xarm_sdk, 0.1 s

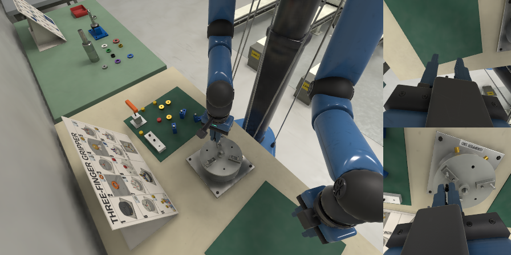R 413 77 136, 0 0 -100, -32 95 0, 9. L 490 426 223, 0 0 -100, -48 -88 0, 35. Base. Camera 730 321 763, -37 -44 -82, -72 69 -5
right.set_servo_cartesian([413.5, 77.3, 136.2, -179.9, -0.2, -161.0])
right.set_gripper_position(79)
left.set_servo_cartesian([489.6, 426.1, 223.0, 179.9, -0.1, -28.8])
left.set_gripper_position(312)
base.move(0.0, 0.0, 0.0)

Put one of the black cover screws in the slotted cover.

right.set_servo_cartesian([393.3, 105.2, 143.9, -179.9, -0.2, -152.5])
right.set_gripper_position(55)
base.move(0.0, -0.1, 0.0)
